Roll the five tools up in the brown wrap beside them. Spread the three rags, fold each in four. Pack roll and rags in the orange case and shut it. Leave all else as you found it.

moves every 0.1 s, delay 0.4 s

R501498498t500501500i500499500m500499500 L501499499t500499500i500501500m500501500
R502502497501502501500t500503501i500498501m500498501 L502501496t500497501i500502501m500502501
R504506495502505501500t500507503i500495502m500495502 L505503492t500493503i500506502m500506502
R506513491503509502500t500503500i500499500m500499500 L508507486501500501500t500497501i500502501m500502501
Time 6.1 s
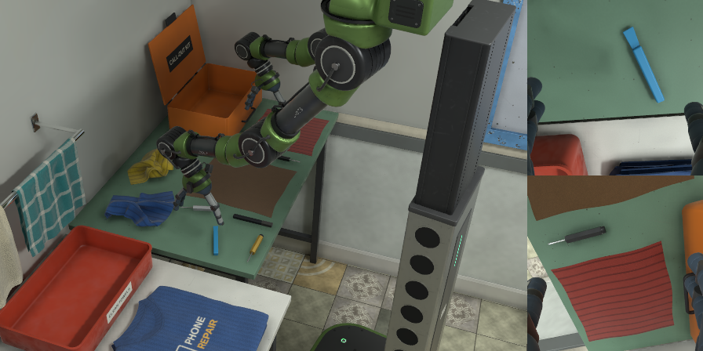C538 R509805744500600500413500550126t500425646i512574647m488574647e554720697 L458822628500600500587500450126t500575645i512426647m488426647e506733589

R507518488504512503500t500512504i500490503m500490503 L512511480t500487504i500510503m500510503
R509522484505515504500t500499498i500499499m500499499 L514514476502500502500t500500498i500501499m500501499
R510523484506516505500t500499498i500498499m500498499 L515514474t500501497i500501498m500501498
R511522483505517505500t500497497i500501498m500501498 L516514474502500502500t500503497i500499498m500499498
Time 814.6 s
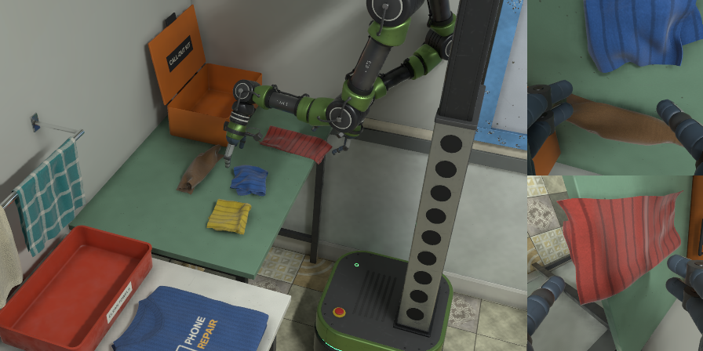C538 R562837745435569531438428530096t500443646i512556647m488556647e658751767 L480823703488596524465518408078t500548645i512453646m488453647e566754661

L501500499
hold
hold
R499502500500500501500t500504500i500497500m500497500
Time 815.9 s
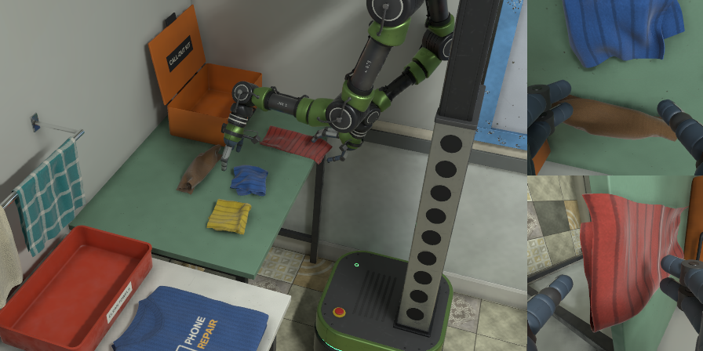C538 R560847746425560528444420521083t500450646i512550647m488550647e656752767 L478823700485597520466514407079t500549645i512452646m488453647e566754661

R486500505
R490500504t500502500i500498500m500498500
R495499502t500506500i500497500m500497500
R500498500t500504500i500498500m500498500
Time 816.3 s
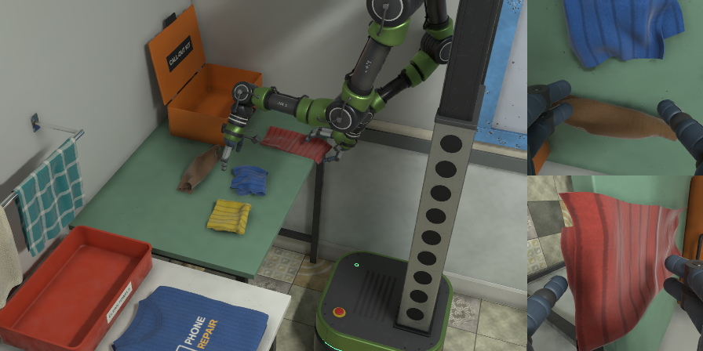C538 R554848748424559528445419520090t500446645i512553647m488553647e654753763 L478823700485597520466514407079t500549645i512452646m488453647e566754661

R503497499t500503500i500496500m500496500
R505497498t500506500i500496500m500495500
R505497498t500502500i500498500m500498500
R506497498t500504500i500498500m500498500
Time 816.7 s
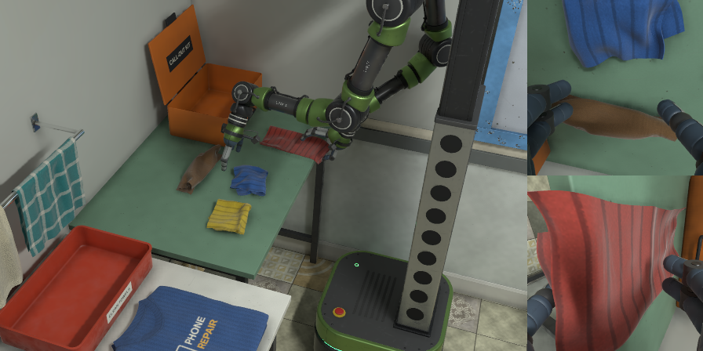C538 R551848749424559528445419520085t500449645i512552647m488552647e652754760 L478823700485597520466514407079t500549645i512452646m488453647e566754661

R506497498t500511500i500492500m500492500
R506497498499500499500t500502500i500496500m500496500
R506497497t500501500i500500499m500500499
R506497497t500499500i500497500m500497500
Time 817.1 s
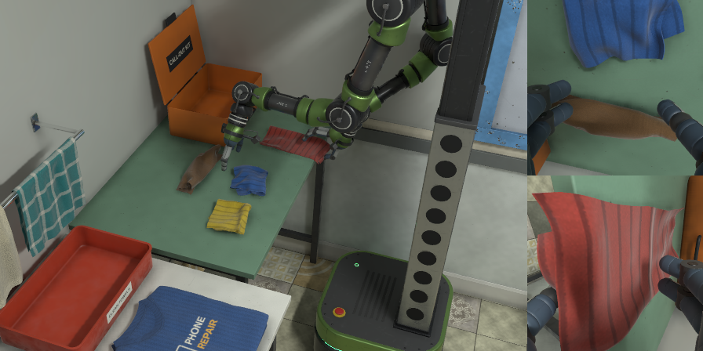C538 R552847749424559528445419520078t500454645i512548647m488548647e653753761 L478823700485597520466514407079t500549645i512452646m488453647e566754661

R506497497t500505500i500497500m500497500
R505497498t500511499i500493500m500492500
R506497498500500499500t500502500i500495500m500495500
R506497498t500505500i500495500m500495500
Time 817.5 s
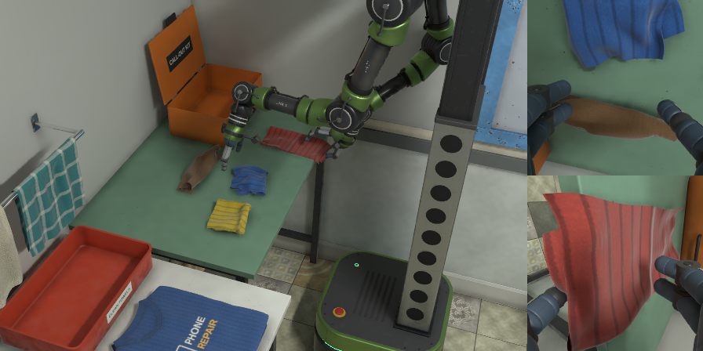C538 R554847748425560528444420521070t500458645i512545647m488544646e654753762 L478823700485597520466514407079t500549645i512452646m488453647e566754661

R506497498t500500501
R505496498t500504500i500497500m500497500
R504495498t500511498i500491499m500491499
R504495498500500499500t500504500i500495500m500495500
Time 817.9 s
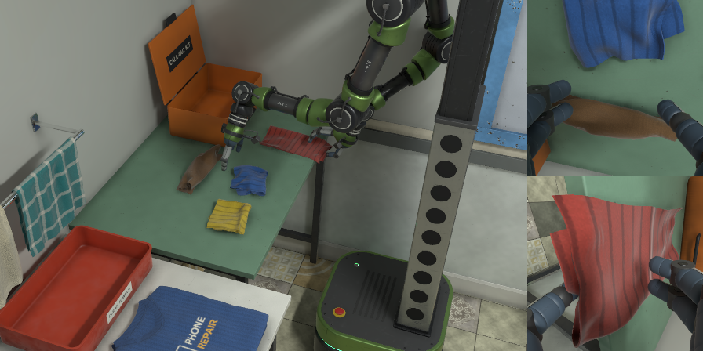C538 R556846747425560528443420521057t500464645i512538647m488537647e655752764 L478823700485597520466514407079t500549645i512452646m488453647e566754661

R503495499i500495500m500496500
R503495499t500503500m500498500
R502495499t500499500
R502496499m500499500
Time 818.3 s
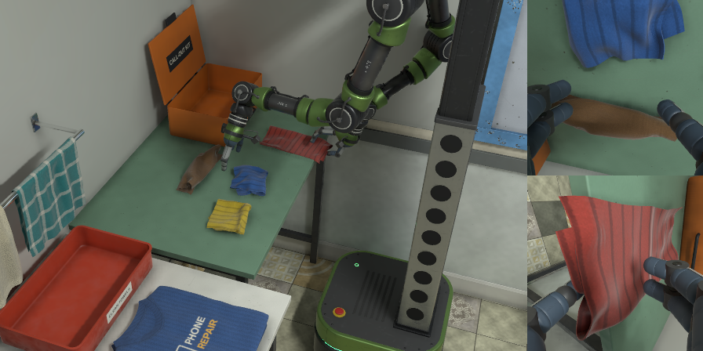C538 R557844747426561528443421521042t500472645i512531646m488531646e656752765 L478823700485597520466514407079t500549645i512452646m488453647e566754661

hold
hold
hold
R499499500499500497500t500504500i500496500m500496500
